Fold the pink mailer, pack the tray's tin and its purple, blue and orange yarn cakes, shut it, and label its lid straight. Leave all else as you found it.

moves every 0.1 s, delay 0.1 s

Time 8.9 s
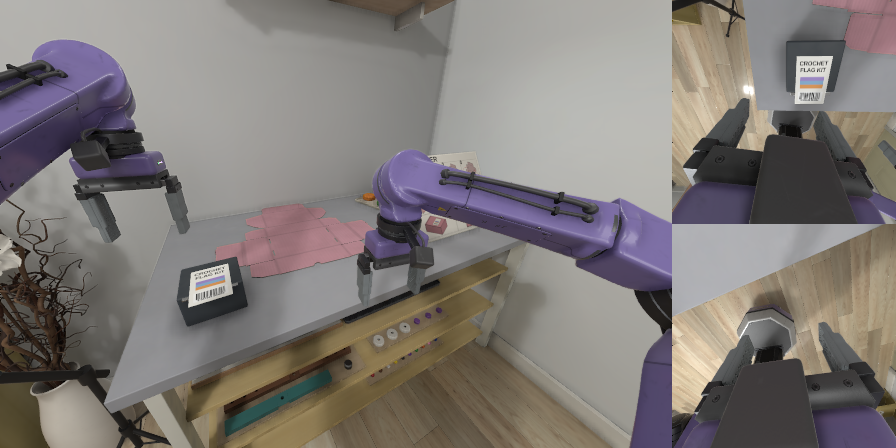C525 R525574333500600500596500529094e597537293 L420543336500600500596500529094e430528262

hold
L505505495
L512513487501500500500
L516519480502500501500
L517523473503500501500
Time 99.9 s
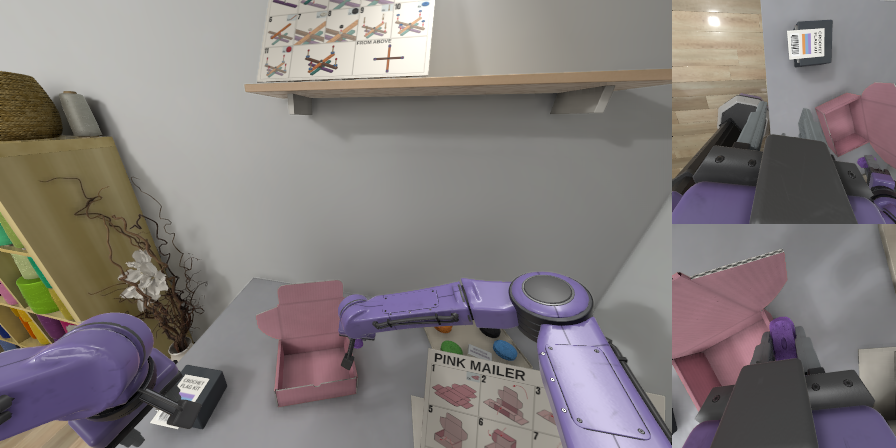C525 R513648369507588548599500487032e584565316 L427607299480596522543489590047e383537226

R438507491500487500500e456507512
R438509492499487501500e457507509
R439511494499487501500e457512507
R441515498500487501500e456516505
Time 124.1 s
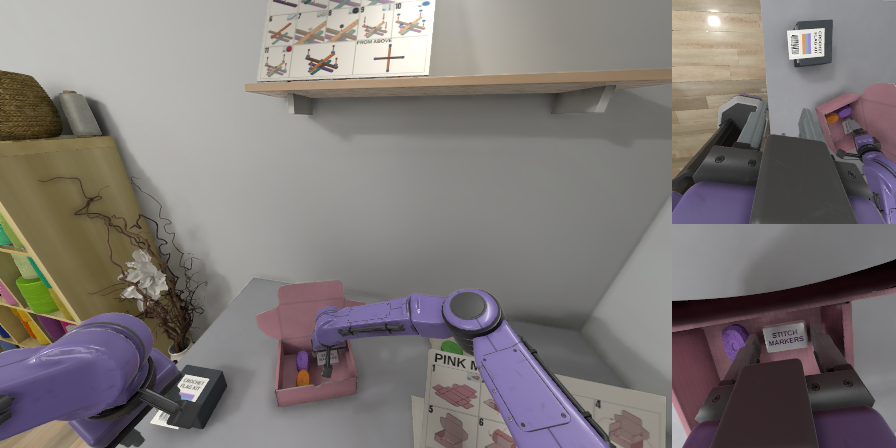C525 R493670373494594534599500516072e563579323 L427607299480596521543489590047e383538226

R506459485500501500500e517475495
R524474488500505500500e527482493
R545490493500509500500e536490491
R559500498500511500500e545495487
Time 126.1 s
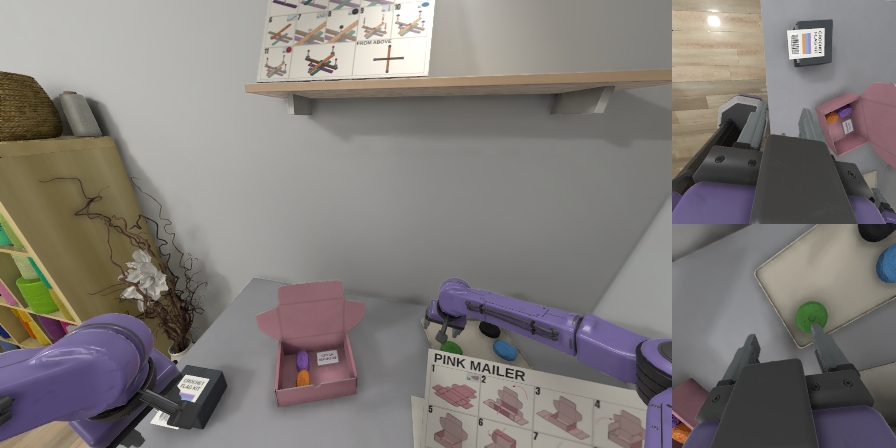C525 R588655381513594531592500461075e616576293 L427608299480596522543489590047e383538226

R561507503500509500500
R561509500501509500500
R561511498501509500500e507509491
R560512496500509499500e505508493
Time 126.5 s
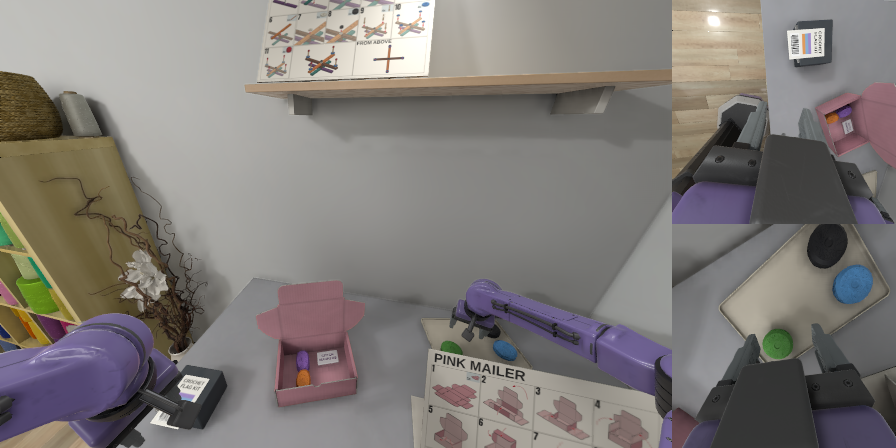C525 R611658383516594530587500451075e619578289 L427608299480596522543489590047e383538226

R560513494500509499500
R559514492500508499500
R556515490500507500500
R540510492500505500500
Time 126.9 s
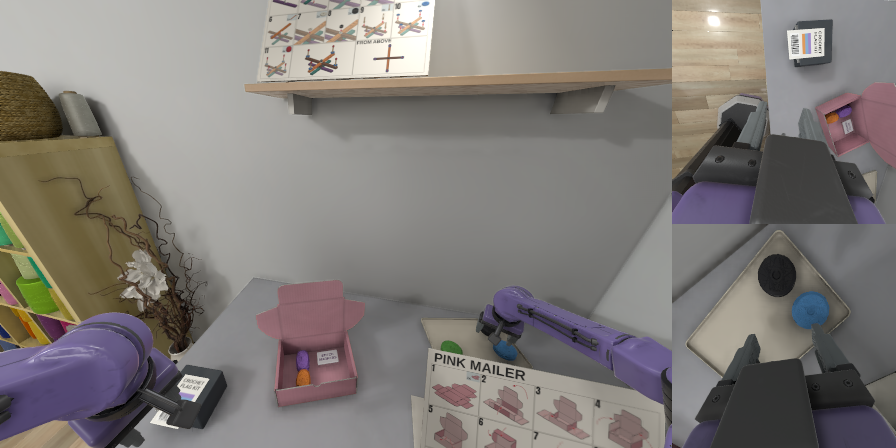C525 R634663381520594528581500441075e620581287 L427607299480596522543489590047e383538226

R522506495
hold
R501500500500501499500
hold
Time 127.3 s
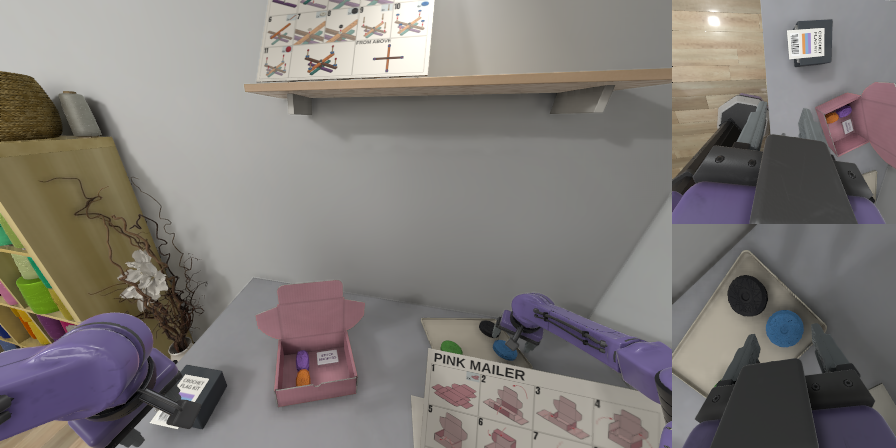C525 R645666378521594527578500438075e620582288 L427607299480596522543489590047e383538226

hold
hold
hold
hold
hold
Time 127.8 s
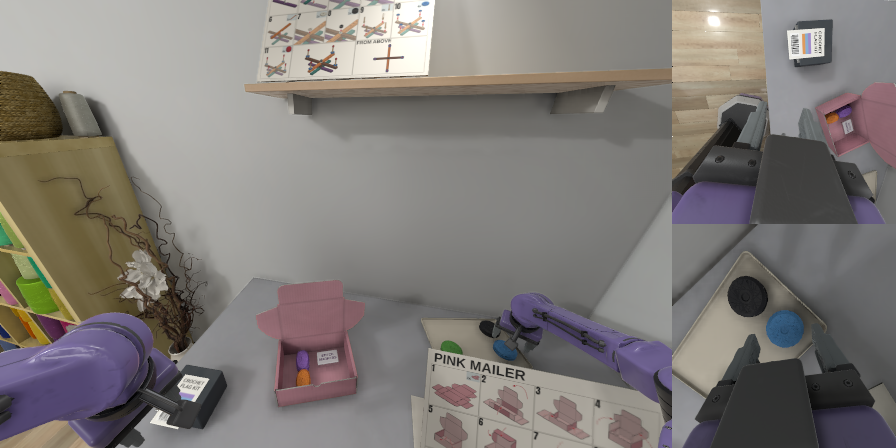C525 R645666379522594526578500437075e620582288 L427607299480596522543489590047e383538226

R500500500
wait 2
R502512502501505500500
R503523503501511500500
R503533503500512500500
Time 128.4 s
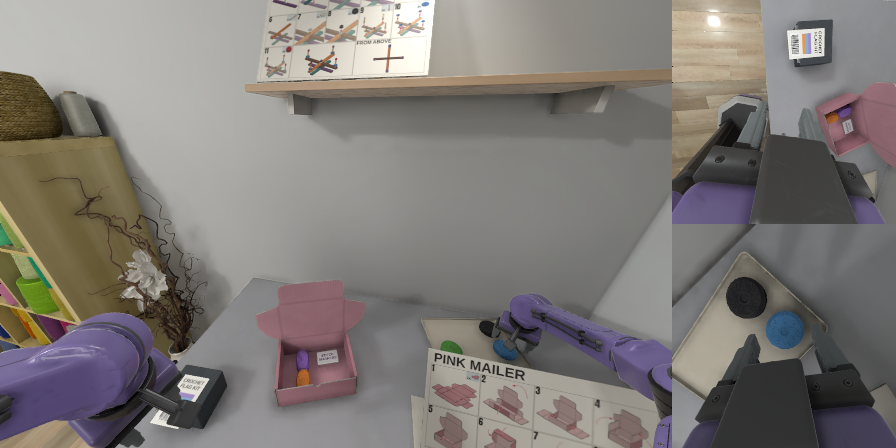C525 R645668379523594526575500434075e619582289 L427607300480596522543489590047e383538227

R502534503500508500500
R502525501500504500500
R501513500
hold
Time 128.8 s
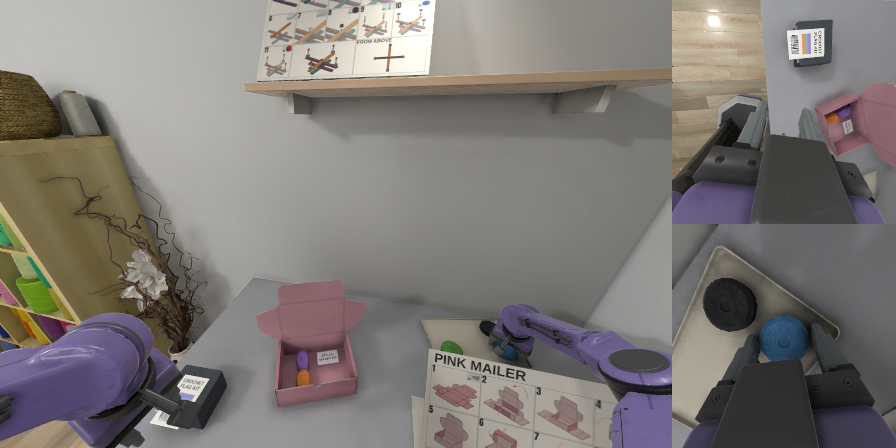C525 R646679380525594524568500427075e613585296 L427607299480596521543489590047e383538226

R500500499
hold
R500500500500500500460
R500500500500500500460
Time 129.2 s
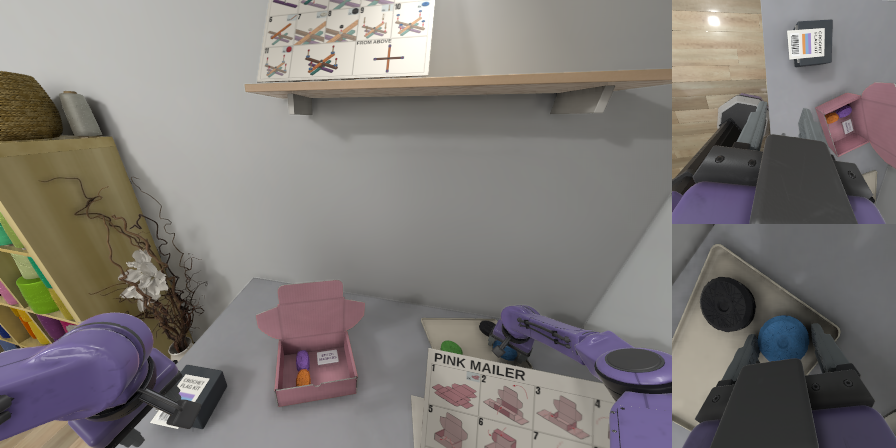C525 R646680380525594524568500427075e613585297 L427607299480596522543489590047e383538226

R500500500500500500466
hold
hold
hold
R500489500
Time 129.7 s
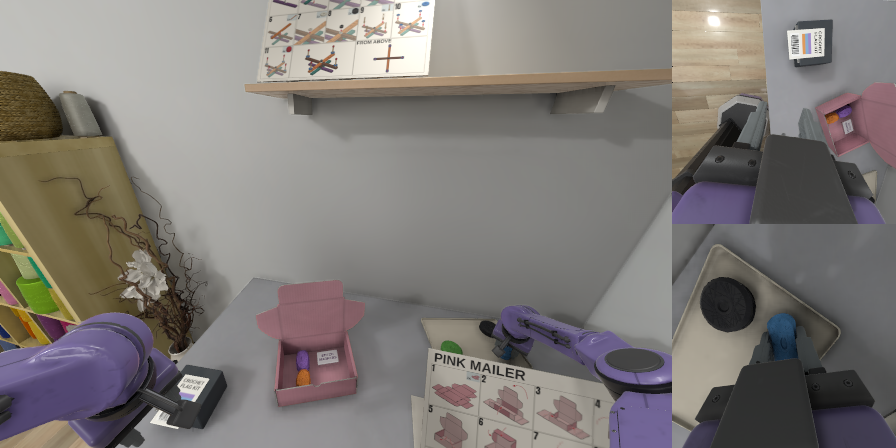C525 R646680380525594524568500427034e613585297 L427607299480596522543489590047e383538226

R500469500
R500463500
R499475499
hold
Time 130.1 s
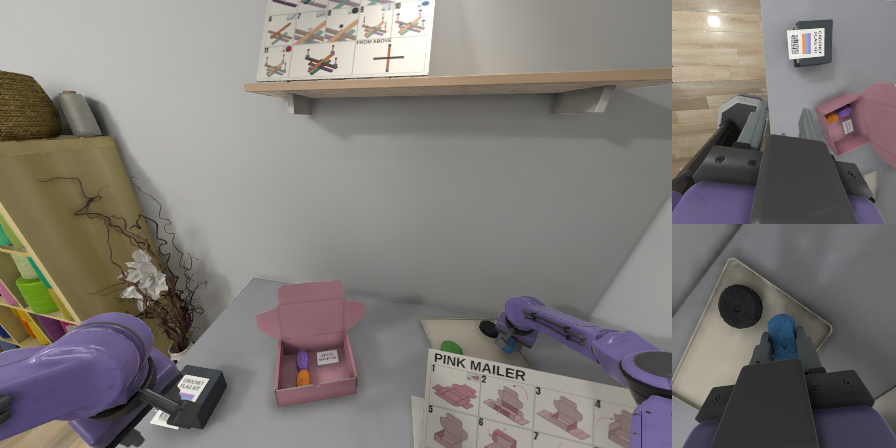C525 R646670380525594524568500427034e616582294 L427607300480596521543489590047e383538226

hold
hold
hold
R500499500
